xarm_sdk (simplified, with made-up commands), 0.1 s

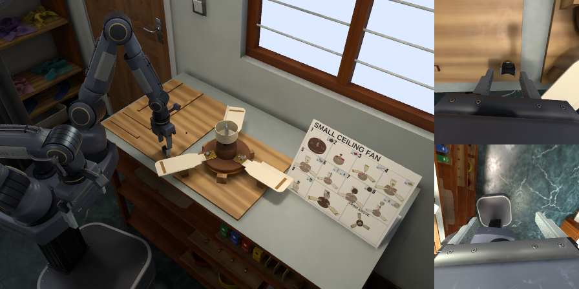R 395 -207 400, 0 0 -100, 0 -100 0, 110. L 279 361 85, 0 0 -100, 91 -41 0, 50. Base. Camera 948 -627 1201, -29 66 -69, 92 39 -1
right.set_servo_cartesian([394.8, -206.7, 399.7, -180.0, 0.1, -0.1])
right.set_gripper_position(850)
left.set_servo_cartesian([279.0, 360.9, 85.4, 179.8, -0.1, 65.6])
left.set_gripper_position(389)
base.move(0.0, 0.0, 0.0)

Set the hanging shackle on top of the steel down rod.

right.set_servo_cartesian([394.9, -206.7, 399.7, -180.0, 0.0, -0.1])
left.set_servo_cartesian([279.6, 358.9, 79.8, 179.9, -0.1, 65.1])
base.move(-0.1, 0.0, 0.0)
